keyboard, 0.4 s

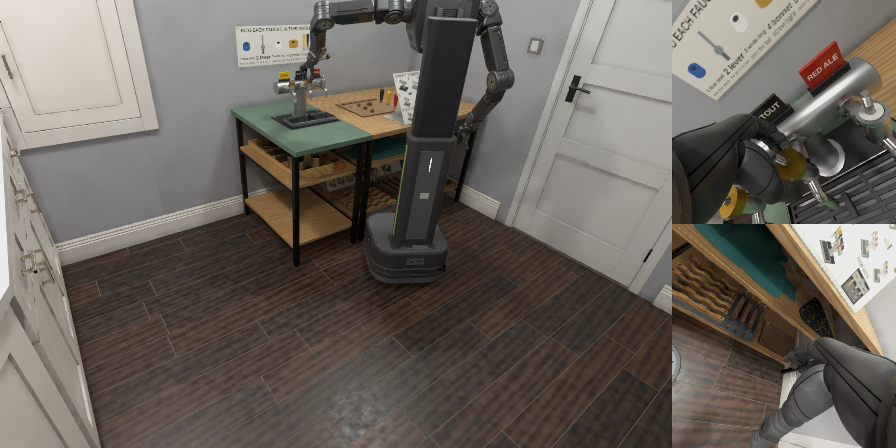R 758 792 2093, 19 98 -5, -23 10 97, 81, tips 13 -10 103, 18 89 104, 3 90 105, -11 90 102, -24 88 86. L -131 523 2276, 1 100 -1, 68 -2 -73, 38, tips 13 -14 105, 20 -65 105, 6 -65 105, -8 -33 55, -18 -33 50. Base. Camera 1515, 3 55 84, 100 -5 0

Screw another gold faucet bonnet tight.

L> q38 x1
